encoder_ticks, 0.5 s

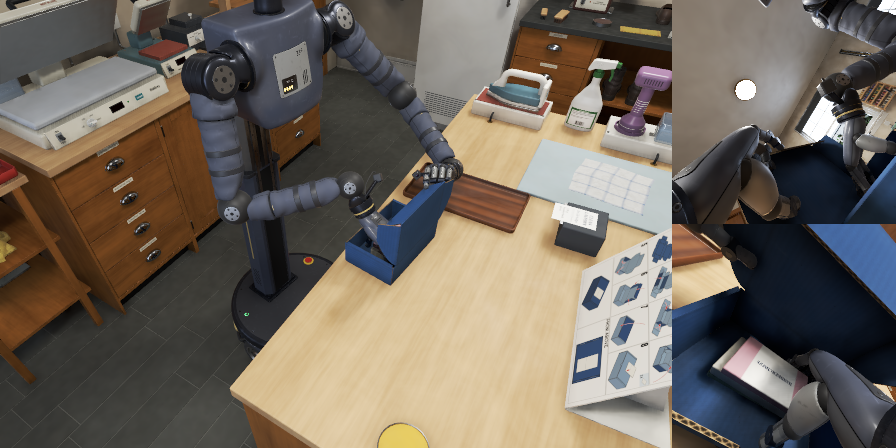R joints 11 13 -40 104 -8 -75 43, 481 -64 896, 3 1 -100, 100 1 3, 96, tips 15 -9 124, 21 102 125, 4 102 125, -12 102 122, -28 100 105. L joints 31 33 -54 66 -5 68 33, 528 71 1033, 40 -89 -21, 22 32 -92, 45, tips 10 -8 124, 16 -92 125, 6 -43 74, -10 -40 66, -21 -39 59. Torso joints 846. Base. Camera 931 -814 1799, -47 57 -68, 78 63 -1
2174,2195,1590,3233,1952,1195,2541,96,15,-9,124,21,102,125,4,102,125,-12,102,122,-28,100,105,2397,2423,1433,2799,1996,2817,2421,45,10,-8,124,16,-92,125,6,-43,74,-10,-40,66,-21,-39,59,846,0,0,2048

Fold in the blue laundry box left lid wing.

2170,2194,1587,3215,1949,1209,2546,81,18,-3,126,21,102,125,5,103,127,-12,102,122,-28,101,105,2399,2501,1450,2862,1993,2826,2432,41,15,-8,125,15,-86,125,6,-44,75,-10,-40,66,-21,-39,59,845,0,0,2048
